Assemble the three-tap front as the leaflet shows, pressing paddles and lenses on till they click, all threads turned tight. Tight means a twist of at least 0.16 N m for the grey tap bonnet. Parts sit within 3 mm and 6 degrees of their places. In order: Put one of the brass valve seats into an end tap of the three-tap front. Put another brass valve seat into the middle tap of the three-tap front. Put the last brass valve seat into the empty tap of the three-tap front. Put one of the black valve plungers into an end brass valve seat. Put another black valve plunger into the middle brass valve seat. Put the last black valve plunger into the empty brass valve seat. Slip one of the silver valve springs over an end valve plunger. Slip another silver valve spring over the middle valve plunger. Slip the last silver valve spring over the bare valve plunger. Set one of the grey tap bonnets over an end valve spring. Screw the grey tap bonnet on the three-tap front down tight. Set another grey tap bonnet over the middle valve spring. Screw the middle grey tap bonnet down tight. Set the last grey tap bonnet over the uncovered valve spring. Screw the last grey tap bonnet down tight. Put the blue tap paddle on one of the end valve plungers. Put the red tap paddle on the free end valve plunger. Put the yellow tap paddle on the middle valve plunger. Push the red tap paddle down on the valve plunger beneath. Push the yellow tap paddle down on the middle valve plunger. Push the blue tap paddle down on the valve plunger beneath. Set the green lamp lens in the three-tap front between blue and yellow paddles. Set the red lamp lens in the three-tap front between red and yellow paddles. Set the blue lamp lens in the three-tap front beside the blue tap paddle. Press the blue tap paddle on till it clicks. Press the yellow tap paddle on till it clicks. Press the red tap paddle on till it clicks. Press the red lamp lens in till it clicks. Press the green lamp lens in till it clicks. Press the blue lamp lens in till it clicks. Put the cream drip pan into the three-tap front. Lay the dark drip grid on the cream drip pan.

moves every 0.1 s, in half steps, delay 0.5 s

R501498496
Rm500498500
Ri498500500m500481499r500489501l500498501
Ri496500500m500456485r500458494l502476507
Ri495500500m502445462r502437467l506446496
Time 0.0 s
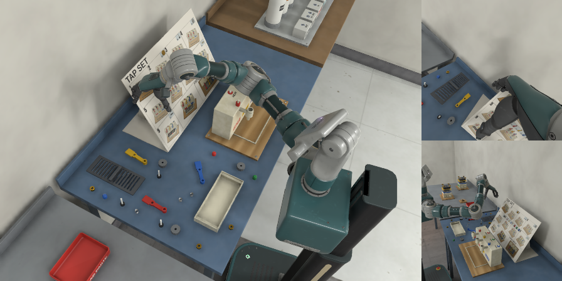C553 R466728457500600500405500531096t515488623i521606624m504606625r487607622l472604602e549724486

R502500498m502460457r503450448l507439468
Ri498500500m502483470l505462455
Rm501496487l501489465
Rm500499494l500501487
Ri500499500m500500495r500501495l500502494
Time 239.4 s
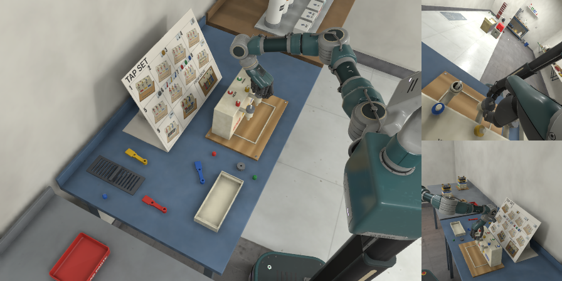C553 R567762508500600500587500451029t515523624i524566626m507567626r490540566l478539560e614688490

R503500497502612502500t503519495i498491497m499492497r500500497l501500498
R503500497500612502500t504520495i498490497m500491497r500500497l500500498
R501500496500612502500r500500497l500500498
R501500496500612502500t504520494m500492497l500500498
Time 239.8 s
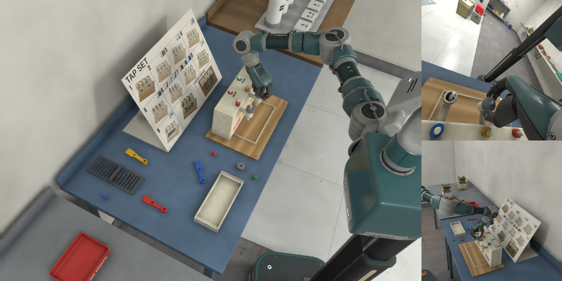C553 R566762508501600501555500416025t514526624i524566625m506566625r490540563l479539557e617688490

R503500497502612502500e597486479
R503502497502612502500t503520494r499501498l500501498
R503502497502614502500
R503502497500604500500
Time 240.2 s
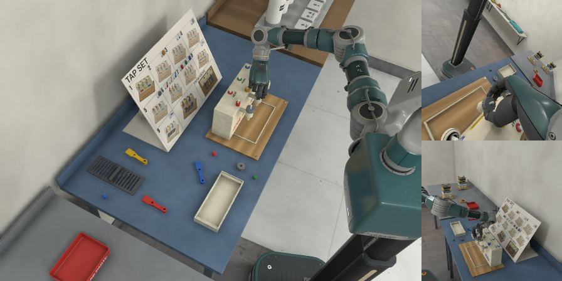C553 R566762508501600501476501403025t514526624i524566625m506566624r491540560l479539555e632683489

R501500496500578500500r500502499l500501499
R501500496502556500500
R501500496502546500500
R502500498502546500500
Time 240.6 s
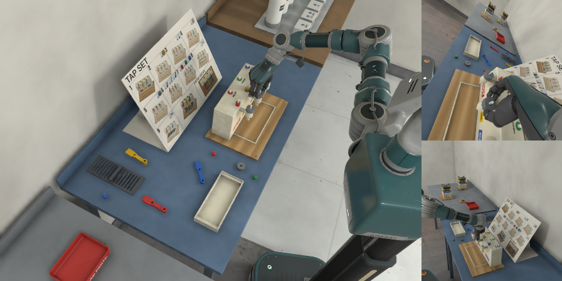C553 R566762508500600500418500443025t515526624i524566625m506566624r490540558l479540553e646680485

R501500496500538500500t502510498i499494499m500495499e475454501
R501500496500522500500t500501500i500499500m500499500
Rt500499500i500501500m500501500
R501500496500498500500t500499500i500501500m500502500
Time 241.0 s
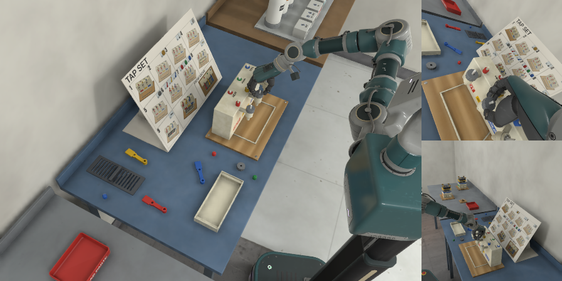C553 R566762508500600500400500500025t515526624i524566625m506566625r490542556l478541551e653671481

R501500496500492500500t500498500i500502500m500502500
R501500496500488500500t500498500i500502500m500502500
R501500496500478498500t500496500i499504500m500504500
R499500496500460498500t500497500
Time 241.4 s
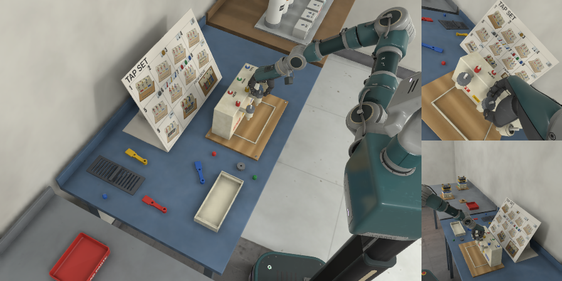C553 R566762508499600500403499525027t515525624i524567626m506567625r490542556l478541551e649661481

R497500495500446500500m500502500
R497498495500442502500r500498502l500499502
R499498496500430500500r500498506l500498505
R501498496502410500500m500501500
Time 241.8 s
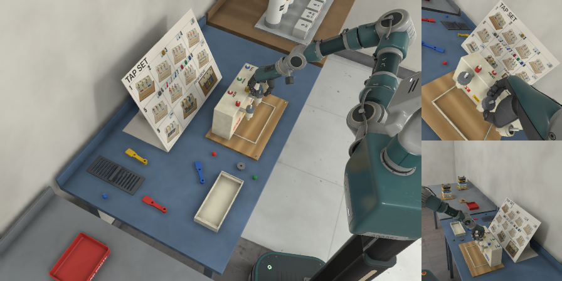C553 R566762508499600500402499521031t515523624i524570626m506569625r490542556l478541551e651664481

R499498496500394500500
R498498498500390498500r500500502l501500502
R498498498500390498500r500500502
R500498498500390498500r500500502l501500502
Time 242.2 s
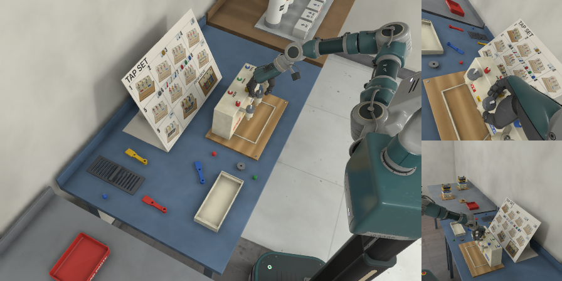C553 R567762508500600500402500481037t515521624i523573626m506572625r490541557l478540552e653678482

R503500497500390498500r500500502l500500502
R505500497500390498500r500500502
R505500497500390498500r500500502l500500502
R504500499501390496500
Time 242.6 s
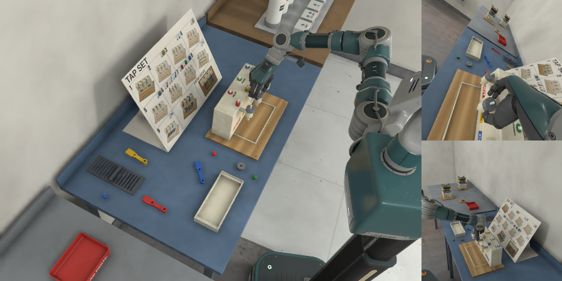C553 R566762508500600500434500425037t515520624i523573626m506573625r490540562l478539556e642683487

R504500499503392497500
R504500499502392498500i500498499
R504500499502416498500t500504500i500494499m500495500
R502500498500454498500
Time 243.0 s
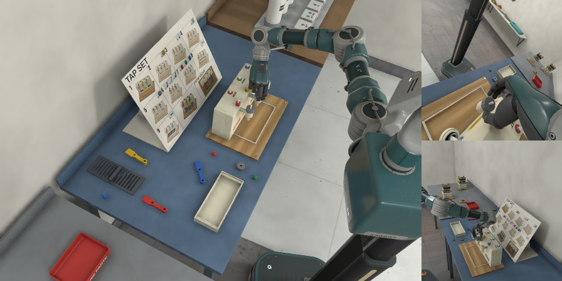C553 R566762508499600500508500400038t515520624i523573626m506573625r490540565l478539559e623686490

Rt500504500i500496500m500495500
Rt500499500i500497500m500495500
R503500497502506500500i500497500m500495500
R503500497502510500500t500502500i500501500m501500500
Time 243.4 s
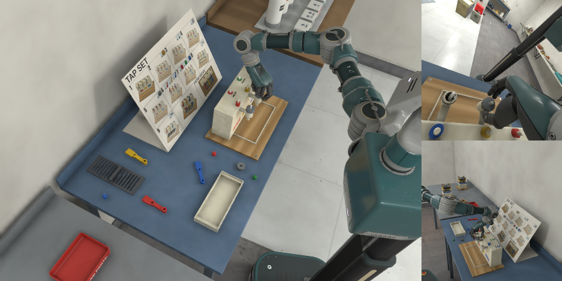C553 R567762508500600501582501442037t515521624i523571625m506573625r490540566l479539560e614688490

R501500496500534500500t501512498i500498499m500498498r500500498l500500498
R501500496500570500500t502520495i499494498m500494497r500500497l501500497
R503500497500596500500t502522494i499491498m499491497r500500497
R503500497502608502500r500500497l501501497
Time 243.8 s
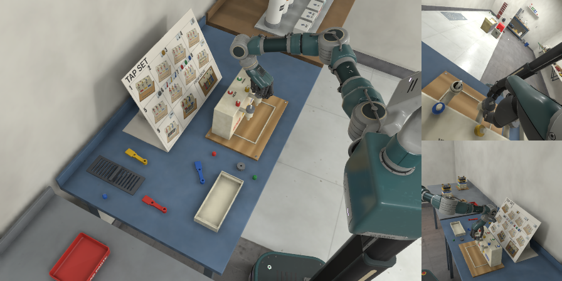C553 R566762508500600501588500453030t515523624i523567625m506567625r490540566l479539560e613688490

R503500497502612502500i499490498m500491497r500500497
R503500497502612502500t503520495r500500497l500500498
R501500496500612502500m500491497r500500497l500500498
R501500496500614502500t505521494l500500498
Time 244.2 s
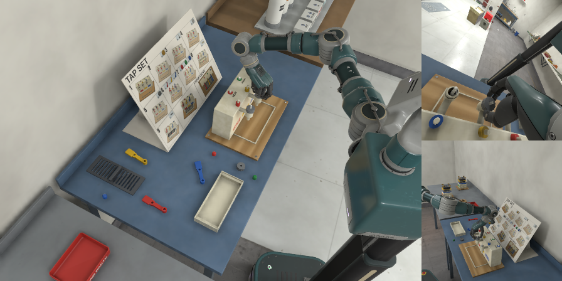C553 R566762508501600501566500425026t514525624i524566625m506566625r490540564l479539558e615688490

R503500497502614502500i498492497r500501497l500501498
R503502497502614502500e599490477
R503502497500614502500
R503502497500614502500r499501499l500501498
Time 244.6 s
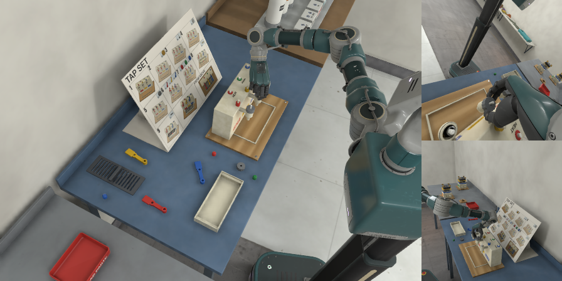C553 R566762508501600501491501400025t513525624i524565625m507566625r490540560l479540555e628684490

R503502497502596500500
R501500496502570500500
R501500496500552500500t504520495i499490498r500502499
R503500497500546500500
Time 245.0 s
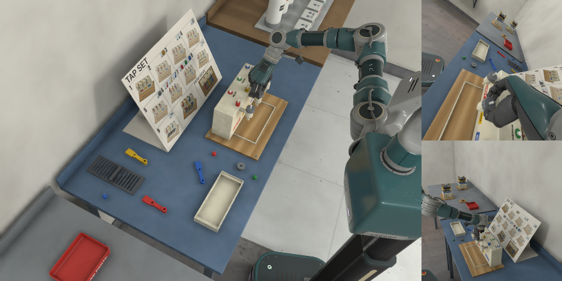C553 R566762508501600501428501431025t514525624i524565625m506566625r490541558l479540553e643680486

R503502497502546500500
R501502496502534500500
hold
hold
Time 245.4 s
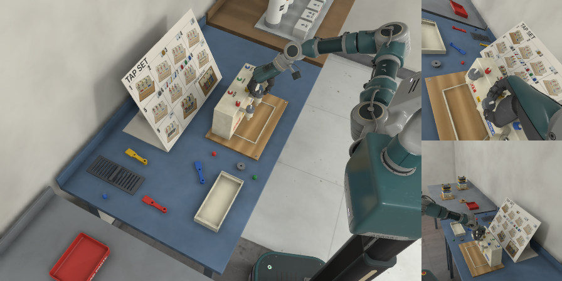C553 R566762508500600500400500497025t515526624i524566625m506566625r490542557l478541551e654671481

hold
R499500496500502500500t501514497i498493498m500493498
Rt500504499i499498499m500498499
Rt500499500i500501500m500501500
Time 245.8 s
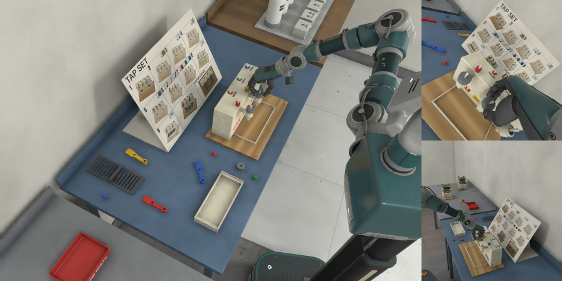C553 R566762508499600500403499523025t516526624i524566625m506566625r490543556l478541551e649662481

R501500496500494498500m500501500
R501500496500488498500t501499500i500502500m500502500
R501502496500482500500t500498500i500502500m500502500
R501502496500468500500t500495500i500506500m500506500r500499502l500499501
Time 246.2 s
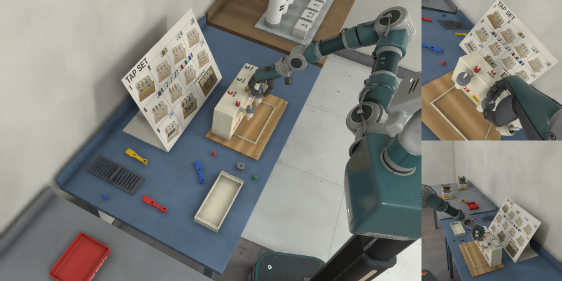C553 R566762508499600500403499525026t515525624i524566625m506566625r490543556l478541551e648661481

R499500496500454500500t499496500i500506500m500506500r500497503l500499503
R497498495500446500500t500498500m500504500r500497505l501498506
R499498496500438500500i500501500m500501500r500499506
R499498496500420500500i500499500m500499500l500500502
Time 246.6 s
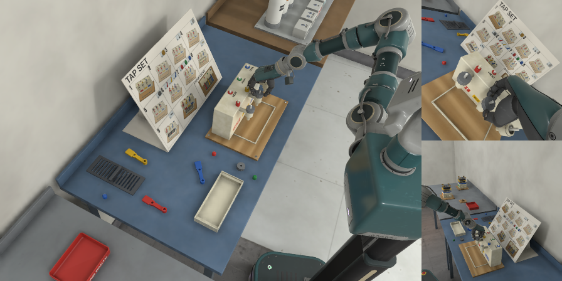C553 R566762508500600500402500521029t516524624i524568625m506568625r490543556l478541551e650663481

R499498496502400500500r500500502l500500502
R500498498502392500500r500500502
R500498498500390498500r500500502l501499503
R501498496500390498500r500500502l500500502
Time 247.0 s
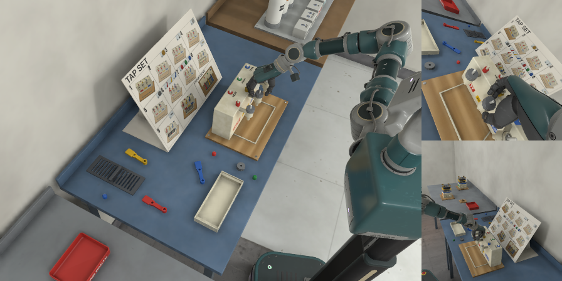C553 R566763508500600500400500492040t515520624i524574625m506574625r490540559l478540554e654674482

R501498496500390498500l500500501
R503500497500390498500r500500501
R504500499501390496500
R504500499503392497500
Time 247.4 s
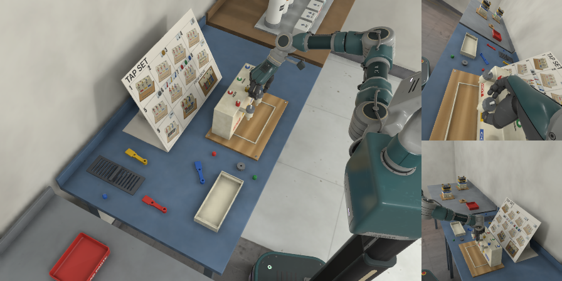C553 R566763508499600500434500425039t515520624i524574625m506573625r490540564l478539558e640683487

R504502499503392497500
R505502497500390498500
R504500499500398498500t499504500i500497500m500497500e469500501
R504500499502434498500t499505500i500495500m500495500
